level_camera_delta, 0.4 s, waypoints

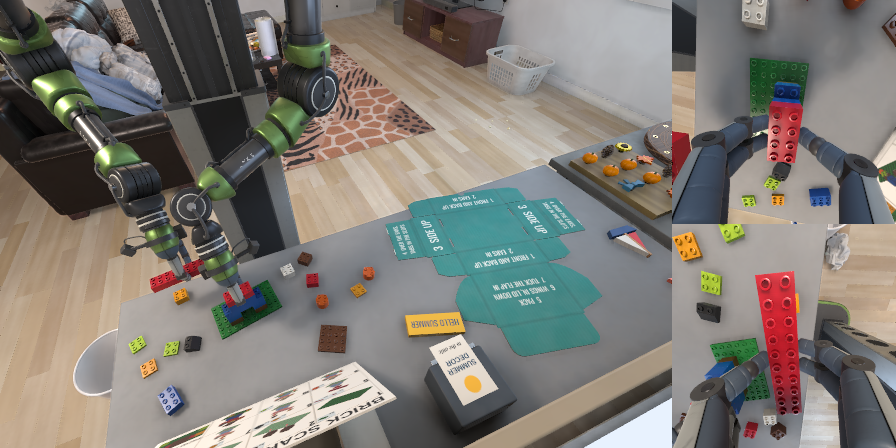R -410 619 452, -1 100 0, -47 0 88, 26, tips 0 -22 145, 12 21 146, -12 21 146. L -269 634 391, 0 100 3, 52 3 -85, 26, tips 0 21 144, 12 -22 146, -12 -22 146. Base. Camera 735, -5 73 68, 100 6 0

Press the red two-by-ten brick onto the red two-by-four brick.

R500500500500500500485t500516493i500488496m500488496 L500500501500500500496t500500500 B500500500
